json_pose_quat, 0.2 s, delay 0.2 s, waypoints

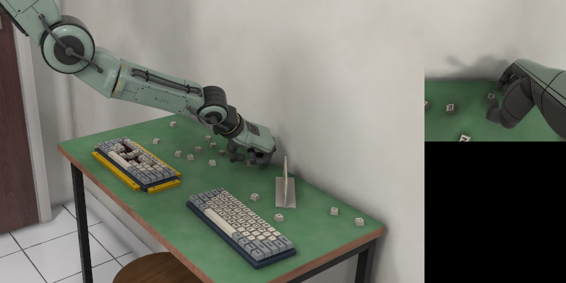R 694 256 16, -5 41 -91, 99 12 0, 10, tips 22 35 129, 24 77 130, 8 52 89, -13 48 80. Base. Camera 506 -1042 650, 6 91 -41, 100 -7 1
{"arm": {"position": [0.694, 0.256, 0.016], "rotation": [0.158, -0.648, -0.733, -0.138], "gripper": 0.010, "thumb": [0.022, 0.035, 0.129], "index": [0.024, 0.077, 0.130], "middle": [0.008, 0.052, 0.089], "ring": [-0.013, 0.048, 0.080]}, "base": [0.000, 0.000, 0.000]}

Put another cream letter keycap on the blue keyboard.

{"arm": {"position": [0.696, 0.264, 0.006], "rotation": [0.155, -0.653, -0.729, -0.138], "thumb": [0.023, 0.036, 0.130], "middle": [0.007, 0.052, 0.089]}}
